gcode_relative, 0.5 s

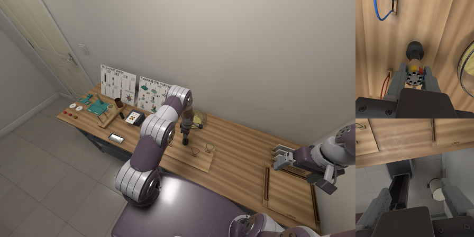R 303 -282 491, 0 0 -100, 0 -100 0, 94. L 495 178 144, 1 -1 -100, 100 -2 1, 31. Base. Head 24 52. Camera 11 30 977, 56 25 -79, 41 -91 0

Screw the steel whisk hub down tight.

T2 G91 G1 X0.2 Y-0.1 Z0.0 A0.3 B0.2 C-59.5 S0.3
